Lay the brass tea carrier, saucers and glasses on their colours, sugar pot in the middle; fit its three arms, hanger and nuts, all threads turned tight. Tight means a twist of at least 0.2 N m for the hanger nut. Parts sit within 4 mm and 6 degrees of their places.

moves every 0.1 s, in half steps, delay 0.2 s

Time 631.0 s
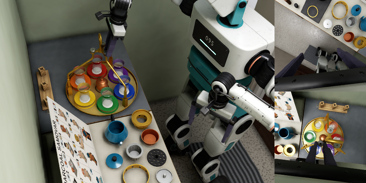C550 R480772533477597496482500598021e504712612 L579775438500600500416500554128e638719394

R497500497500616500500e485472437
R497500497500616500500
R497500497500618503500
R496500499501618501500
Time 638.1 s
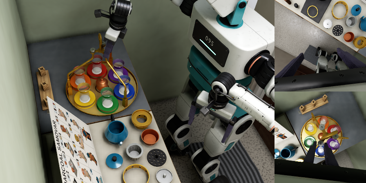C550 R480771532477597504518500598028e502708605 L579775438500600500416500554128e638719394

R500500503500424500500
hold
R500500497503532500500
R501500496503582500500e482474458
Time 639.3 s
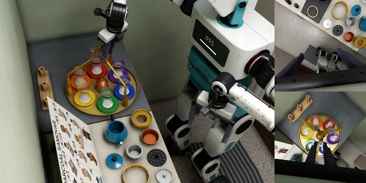C550 R479772532484597517571499570022e499705595 L579775438500600500416500554128e638719394

R496500499500578500506e498496482
R499500499501532501500
R501500501500472503500
R504500501499416501500
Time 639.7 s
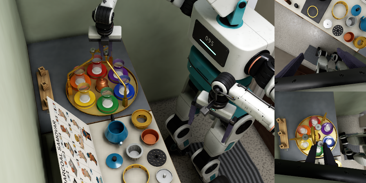C550 R478772532501597523600499501022e498704588 L579775438500600500416500554128e638719394

R504500501500388500500e505504535
R503500503500384500500
R503500503500384500500
R504500504501384499500e513518559
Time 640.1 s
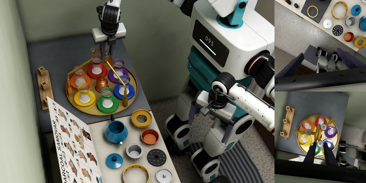C550 R479772532489597521588500547028e498704592 L579775438500600500416500554128e638719394

R502500504501384499500
R500500503500384500500e522522564
R499500504500384500500
R499498504501386499472
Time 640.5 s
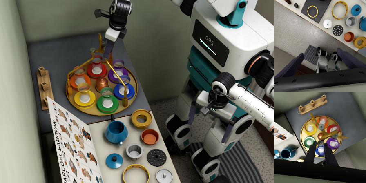C550 R480771532477597505520500598028e501708604 L579775438500600500416500554128e638719394

R500500503501420499500
R499502501500466500500
R500502500500526500500
R503500497500578500500e486474465
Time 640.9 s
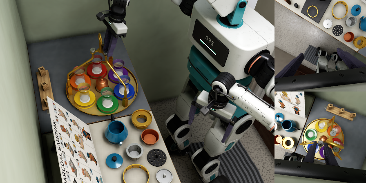C550 R479771533480597487446500584028e506714615 L579775438500600500416500554128e638719394

R503500494501606501500
R500500494500616500500
R498500496500618500500e480470434
R498500496500616500500
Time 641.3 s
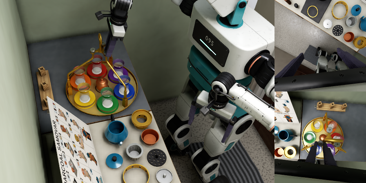C550 R480771533476597498489500599021e503710609 L579775438500600500416500554128e638719394

R497500497500616500500
R496500496499616501500e490486449
R494500497499618501500
R496500499499616501510
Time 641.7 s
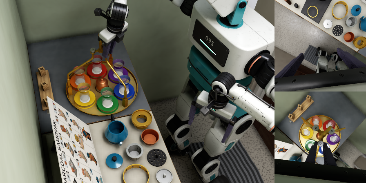C550 R479772532484597517569499572021e499705595 L579775438500600500416500554128e638719394

R497500500499584501507
R497500500500540500500
R500500500500512500500
hold
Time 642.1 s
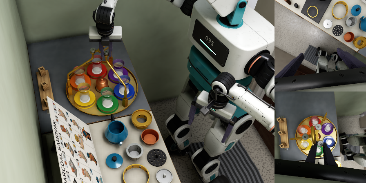C550 R478772532500597524600499501021e497705588 L579775438500600500416500554128e638719394

R500500500
hold
hold
hold
R501500501499452501500e505492510
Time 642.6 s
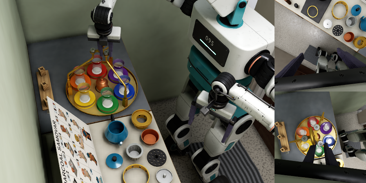C550 R478772532502597524600499496028e497705588 L579775438500600500416500554128e638719394

R504500501499402501500
R506498503500384500500
R504500501500384500500e508508541
R503502503500384500500
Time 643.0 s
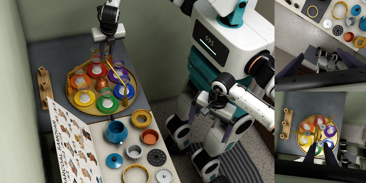C550 R479772532490597521591500542028e498704591 L579775438500600500416500554128e638719394

R502500504501384499500
R502500504501384499500e517522560
R500500506500384500500
R499498504500384500500
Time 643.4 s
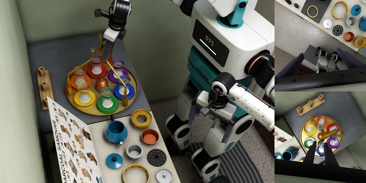C550 R480772532478597506526500597028e501707601 L579775438500600500416500554128e638719394

R499500504501390499472
R500500503501428501500e515512531
R500502500501476501500
R500500497500538500500
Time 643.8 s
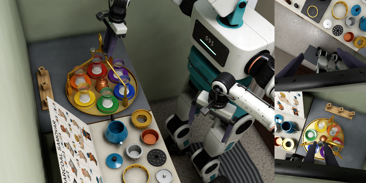C550 R479772533480597488448500585028e505714614 L579775438500600500416500554128e638719394

R501500496501588499500
R501500496500610500500e477470443
R500500494500614500500
R500500494500616500500
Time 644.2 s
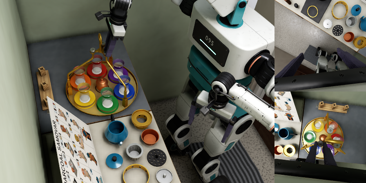C550 R480772533477597499493500600021e503710608 L579775438500600500416500554128e638719394

R498500496500618500500e484478438
R498500496499616501500
R497500497499616501500e493484452
R494500497499616501500
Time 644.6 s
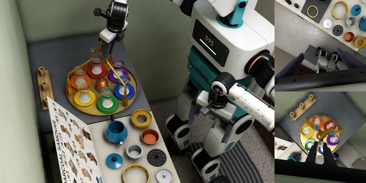C550 R479772532483597516565499576021e499706598 L579775438500600500416500554128e638719394

R494500497499612501510
R497500500499576501507
R500500500
R501500501500466500500e503494506
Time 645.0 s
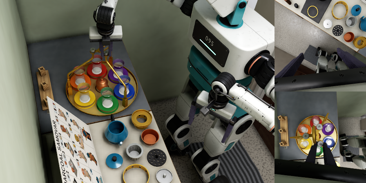C550 R478772531500597523600499504021e498704589 L579775438500600500416500554128e638719394

R503500500500412500500
R504500501499386501500
R506500503499382501500e508508544
R504500504500384500500
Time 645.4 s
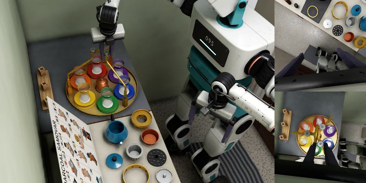C550 R479772531491597521592500539028e498704590 L579775438500600500416500554128e638719394

R502498504501384499500
R502500504501384499500e517520560
R500500506500384500500
R499500504500384500500
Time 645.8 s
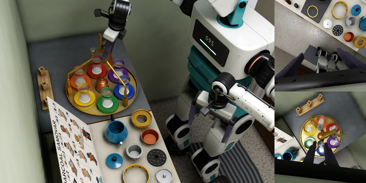C550 R480771532478597507528500596028e500707601 L579775438500600500416500554128e638719394

R499500504500388500472
R500500503500424500500
hold
R500500497501532501500e494482483
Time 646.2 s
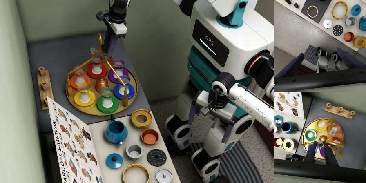C550 R479771533480597487449501586028e505714614 L579775438500600500416500554128e638719394

R501500496503582500500
R501500496501608499500
R498500496500616500500e478470438
R498500496500618500500
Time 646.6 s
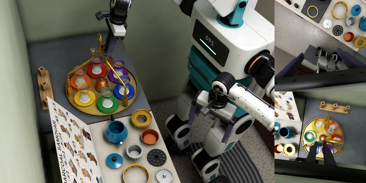C550 R480771533477597496480500598021e504712612 L579775438500600500416500554128e638719394

R497500497500618500500
R497500497501616501500e487480444
R496500499501616501500
R494500500500618503500
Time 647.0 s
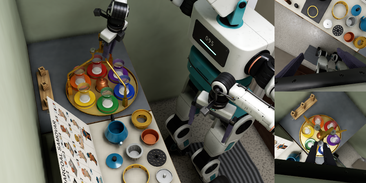C550 R479771532483597515563499578021e500706598 L579775438500600500416500554128e638719394

R496500502499616501510e496494472
R497500503499582501506
R500500500499536501500
R503500500499472501500
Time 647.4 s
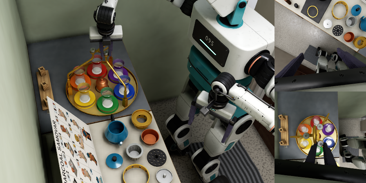C550 R478771531500597523600499506022e498704589 L579775438500600500416500554128e638719394

R503500500500416500500
R504500501500390500500e505504530
R504500501500384500500
R503500503500384500500
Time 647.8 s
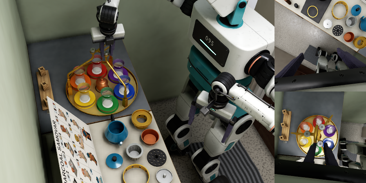C550 R479772532492597522593499537027e498705590 L579775438500600500416500554128e638719394

R502500504500384500500e514514558
R502500504500384500500
R502500504500384500500
R500500506501384499500
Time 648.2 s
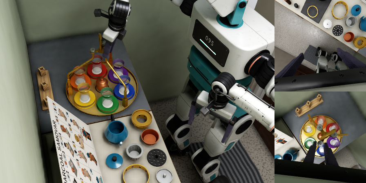C550 R479771532478597507530500595027e500707601 L579775438500600500416500554128e638719394

R499500504501386499472e524526559
R500500503500420500500
R499500501500462500500
hold
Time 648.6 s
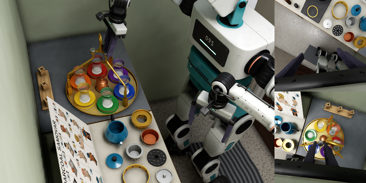C550 R479771533480597488450500586027e505713614 L579775438500600500416500554128e638719394

hold
hold
hold
R500502497501544501500
R501502496501590501500
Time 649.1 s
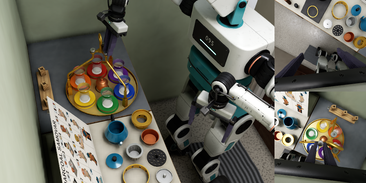C550 R479771533481597486442500581022e506714616 L579775438500600500416500554128e638719394

R501502496500610500500e479470447
R501502496499610499500
R498500496499612499500
R498500496499612499500e486476442
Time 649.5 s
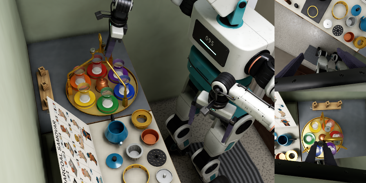C550 R480771533476597501501499600023e503710608 L579775438500600500416500554128e638719394

R497500497499610501500
R497500497499610501500
R497500500499610501500e493490461
R497500500499604501500
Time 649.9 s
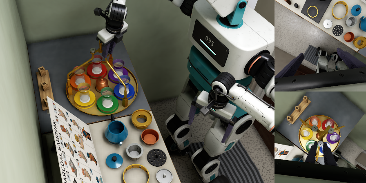C550 R479772532485597518574499567022e499705596 L579775438500600500416500554128e638719394

R497500500500566500500
R500500500500524500500
hold
hold
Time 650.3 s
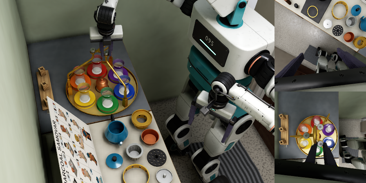C550 R478772532498597523599499514022e498704589 L579775438500600500416500554128e638719394

R500500500500520500500
R500500500500536500500
R500500500500528500500
hold
